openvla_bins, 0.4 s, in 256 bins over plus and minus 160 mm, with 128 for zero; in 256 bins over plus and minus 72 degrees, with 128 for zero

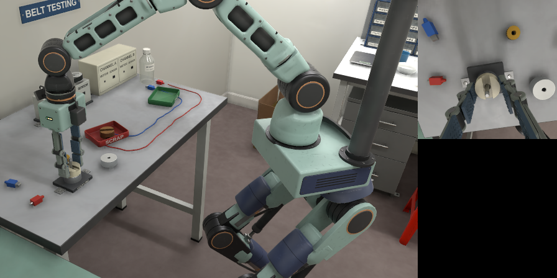R -347 62 1012, -7 85 52, 35 -47 81, 43. Base. Camera 659, 6 -85 -52

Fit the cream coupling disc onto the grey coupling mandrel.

128 129 128 128 128 128 99 128 128 128
